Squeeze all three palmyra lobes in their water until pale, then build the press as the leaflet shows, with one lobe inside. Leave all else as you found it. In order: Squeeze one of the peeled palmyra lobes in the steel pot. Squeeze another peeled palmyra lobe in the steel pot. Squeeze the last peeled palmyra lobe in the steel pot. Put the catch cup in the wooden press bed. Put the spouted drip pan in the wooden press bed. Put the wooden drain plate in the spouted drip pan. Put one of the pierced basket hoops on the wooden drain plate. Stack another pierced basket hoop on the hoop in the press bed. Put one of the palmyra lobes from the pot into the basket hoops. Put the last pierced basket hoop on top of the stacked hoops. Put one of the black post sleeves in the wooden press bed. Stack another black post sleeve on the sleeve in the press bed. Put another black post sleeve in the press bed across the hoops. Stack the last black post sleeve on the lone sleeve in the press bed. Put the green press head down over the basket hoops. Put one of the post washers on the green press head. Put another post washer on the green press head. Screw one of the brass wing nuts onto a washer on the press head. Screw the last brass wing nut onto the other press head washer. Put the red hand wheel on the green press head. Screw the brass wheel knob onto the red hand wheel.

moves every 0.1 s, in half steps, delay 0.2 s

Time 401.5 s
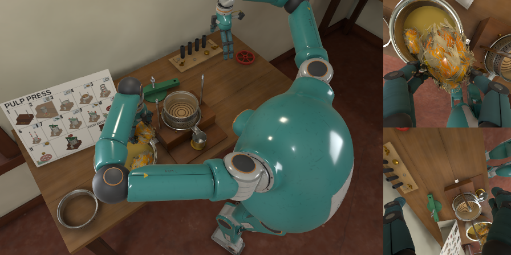C556 R543690476500600500532500405126t500412637i512587639m488587639e613653493 L473714388500600501565500576066t500543645i512456647m488464646e465656312

L593458520499538499500t500468492
L593470537499534499500
L592484553500534500500
L586494561500536500500i500527495m500524494e507490595
L583498567500536500500e514492602
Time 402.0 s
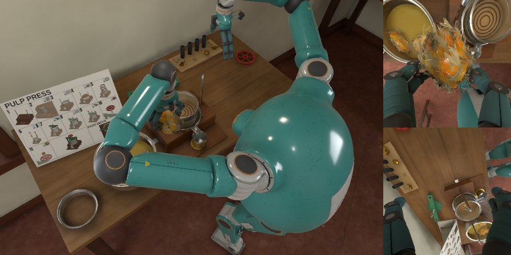C556 R543690476500600500532500405126t500412637i512587639m488587639e613653493 L498704395500600500587500549065t500542645i512456647m488464646e466651327

L575502572501536499500e519498602
L539516582501540499500t500468492e519514591
L501528589500544500500e517528576
L473532583500540500500e513532558
L463534573501532499500e510530544
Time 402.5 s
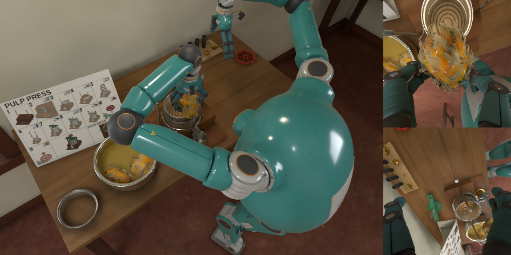C556 R543690476500600500532500405126t500412637i512587639m488587639e614652493 L511707415500600500599500515065t500542645i512456647m488464646e470653352

L466526556501524499500e508520528
L474516540501516501500
L487508521501508501500
hold
hold
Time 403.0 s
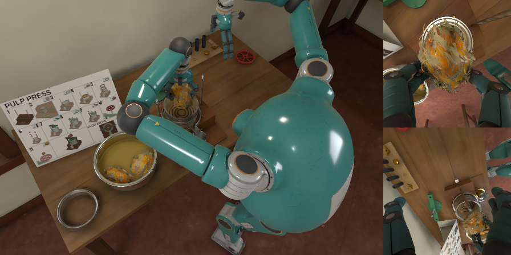C556 R543690476500600500532500405126t500412637i512587639m488587639e613653493 L504714429500600499600500495065t500542645i512456647m488464646e473659361

hold
hold
hold
L500496500
L500494500
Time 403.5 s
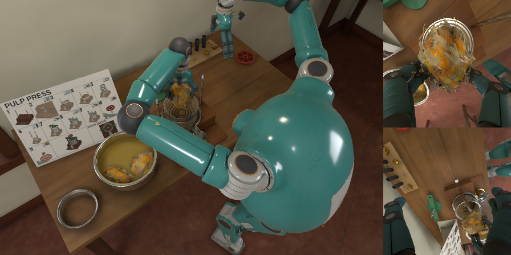C556 R543690476500600500532500405126t500412637i512587639m488587639e613653493 L504714429500600500600500495065t500542645i512456647m488464646e473659361

hold
hold
hold
L503524508
L506550517
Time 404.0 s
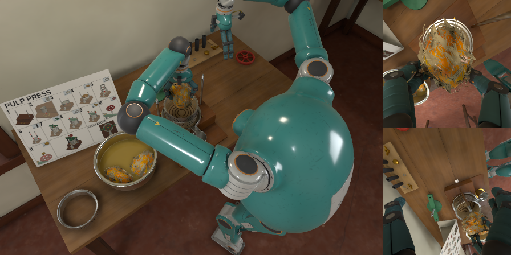C556 R543690476500600500532500405126t500412637i512587639m488587639e613653493 L504714429500600500600500495065t500542645i512456647m488464646e473658361

L506574520
L506580517
L503572508
L503550503
L500534500
